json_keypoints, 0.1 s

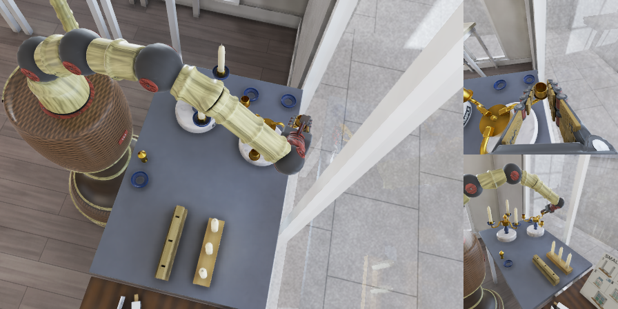R 800 229 195, -1 81 -59, 100 3 1, 29. Camera 762 -411 1247, -11 38 -92, 92 39 5
{"arm": {"points": [802.0, 131.5, 265.7, 775.9, 228.0, 194.9, 825.0, 229.3, 195.6]}}

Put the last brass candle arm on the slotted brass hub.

{"arm": {"points": [802.6, 131.8, 262.5, 781.8, 228.5, 191.8, 820.3, 229.5, 192.3]}}
